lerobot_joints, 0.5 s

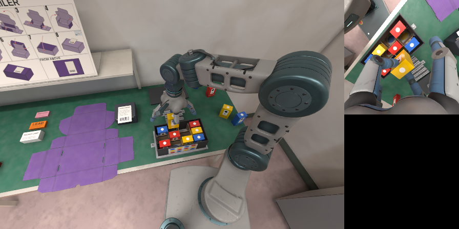R joints 27 -87 2 113 0 65 43, 366 205 203, 0 0 -100, 95 30 0, 27, tips 0 -23 156, 98 0 155, 0 23 157, -98 0 156. Torso joints 582. Base. Head 6 56. Camera 11 171 742, 56 6 -83, 11 -99 0
{"j1.pos": 26.6, "j2.pos": -87.0, "j3.pos": 2.0, "j4.pos": 113.3, "j5.pos": -0.3, "j6.pos": 64.5, "j7.pos": 43.1, "grip.pos": 17, "thumb_x.pos": 0.0, "thumb_y.pos": -23.2, "thumb_z.pos": 156.3, "index_x.pos": 97.8, "index_y.pos": 0.0, "index_z.pos": 155.4, "middle_x.pos": 0.0, "middle_y.pos": 23.3, "middle_z.pos": 156.6, "ring_x.pos": -97.5, "ring_y.pos": 0.0, "ring_z.pos": 155.8, "t1.pos": 581.8, "forward.pos": 0.0, "left.pos": 0.0, "turn_left.pos": 0.0, "pan.pos": 6.5, "tilt.pos": 55.9}

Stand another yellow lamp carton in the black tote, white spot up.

{"j1.pos": 30.1, "j2.pos": -80.6, "j3.pos": 7.1, "j4.pos": 113.5, "j5.pos": -13.6, "j6.pos": 59.5, "j7.pos": 44.6, "grip.pos": 8, "thumb_x.pos": 0.0, "thumb_y.pos": -13.8, "thumb_z.pos": 151.5, "index_x.pos": 98.3, "index_y.pos": 0.0, "index_z.pos": 155.1, "middle_x.pos": 0.0, "middle_y.pos": 7.9, "middle_z.pos": 148.6, "ring_x.pos": -97.2, "ring_y.pos": 0.0, "ring_z.pos": 156.0, "t1.pos": 581.8, "forward.pos": 0.0, "left.pos": 0.1, "turn_left.pos": 0.0, "pan.pos": 6.5, "tilt.pos": 55.9}
